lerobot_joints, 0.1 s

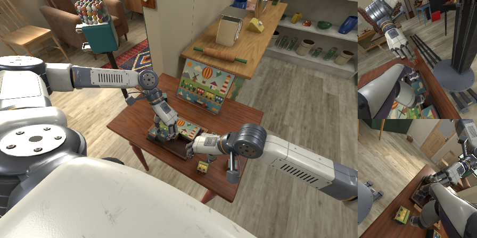R joints 63 23 -90 114 70 -51 -12, 338 86 83, 0 4 -100, -17 98 4, 47, tips 15 16 124, 24 78 125, 6 78 125, -10 40 66, -22 39 60. L joints 60 74 -83 113 115 -64 -60, 347 257 91, -27 0 -96, 0 100 0, 33, tips 15 -22 124, 24 -70 125, 7 -70 125, -10 -42 56, -22 -42 51. Torso joints 686. Camera 112 38 628, 50 31 -81, 53 -85 0
{"right_j1.pos": 63.4, "right_j2.pos": 23.3, "right_j3.pos": -90.4, "right_j4.pos": 113.9, "right_j5.pos": 70.1, "right_j6.pos": -51.4, "right_j7.pos": -11.7, "right_grip.pos": 49, "right_thumb_x.pos": 15.0, "right_thumb_y.pos": 15.5, "right_thumb_z.pos": 124.3, "right_index_x.pos": 23.8, "right_index_y.pos": 77.8, "right_index_z.pos": 125.3, "right_middle_x.pos": 6.3, "right_middle_y.pos": 77.9, "right_middle_z.pos": 125.2, "right_ring_x.pos": -10.3, "right_ring_y.pos": 40.2, "right_ring_z.pos": 65.9, "right_little_x.pos": -21.7, "right_little_y.pos": 38.8, "right_little_z.pos": 59.5, "left_j1.pos": 60.5, "left_j2.pos": 73.8, "left_j3.pos": -83.3, "left_j4.pos": 112.7, "left_j5.pos": 115.2, "left_j6.pos": -63.8, "left_j7.pos": -60.1, "left_grip.pos": 35, "left_thumb_x.pos": 15.2, "left_thumb_y.pos": -22.0, "left_thumb_z.pos": 124.3, "left_index_x.pos": 23.5, "left_index_y.pos": -70.1, "left_index_z.pos": 125.4, "left_middle_x.pos": 6.7, "left_middle_y.pos": -70.4, "left_middle_z.pos": 125.0, "left_ring_x.pos": -9.7, "left_ring_y.pos": -42.2, "left_ring_z.pos": 56.2, "left_little_x.pos": -21.9, "left_little_y.pos": -41.5, "left_little_z.pos": 50.7, "t1.pos": 686.3}

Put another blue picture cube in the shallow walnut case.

{"right_j1.pos": 63.1, "right_j2.pos": 25.7, "right_j3.pos": -91.5, "right_j4.pos": 115.8, "right_j5.pos": 70.1, "right_j6.pos": -52.2, "right_j7.pos": -12.8, "right_grip.pos": 50, "right_thumb_x.pos": 15.0, "right_thumb_y.pos": 15.0, "right_thumb_z.pos": 124.3, "right_index_x.pos": 23.8, "right_index_y.pos": 77.8, "right_index_z.pos": 125.3, "right_middle_x.pos": 6.3, "right_middle_y.pos": 77.8, "right_middle_z.pos": 125.2, "right_ring_x.pos": -10.3, "right_ring_y.pos": 40.2, "right_ring_z.pos": 65.9, "right_little_x.pos": -21.4, "right_little_y.pos": 38.8, "right_little_z.pos": 59.5, "left_j1.pos": 60.1, "left_j2.pos": 74.1, "left_j3.pos": -83.4, "left_j4.pos": 113.5, "left_j5.pos": 114.5, "left_j6.pos": -61.9, "left_j7.pos": -59.0, "left_grip.pos": 19, "left_thumb_x.pos": 16.9, "left_thumb_y.pos": -37.1, "left_thumb_z.pos": 121.2, "left_index_x.pos": 22.5, "left_index_y.pos": -61.6, "left_index_z.pos": 123.6, "left_middle_x.pos": 6.4, "left_middle_y.pos": -64.1, "left_middle_z.pos": 123.1, "left_ring_x.pos": -9.9, "left_ring_y.pos": -41.6, "left_ring_z.pos": 56.8, "left_little_x.pos": -21.6, "left_little_y.pos": -41.5, "left_little_z.pos": 50.6, "t1.pos": 686.4}
